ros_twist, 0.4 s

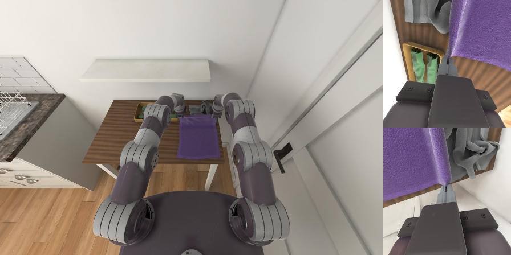R 682 -158 127, 36 0 -93, 93 1 36, 3. L 685 75 124, 34 -2 -94, -94 0 -34, 5. Base. Head 0 52. Camera 20 0 845, 61 0 -79, 0 -100 0

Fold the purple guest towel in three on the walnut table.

right_twist: {linear: {x: 0.002, y: -0.002, z: -0.007}, angular: {x: 0.00, y: 0.00, z: 0.00}}
right_gripper: {position: 0.002}
left_twist: {linear: {x: 0.001, y: -0.001, z: -0.006}, angular: {x: 0.00, y: 0.00, z: 0.00}}
left_gripper: {position: 0.002}
cmd_vel: {linear: {x: 0.000, y: 0.000}, angular: {z: 0.000}}
head: {pan: 0.00, tilt: 0.00}
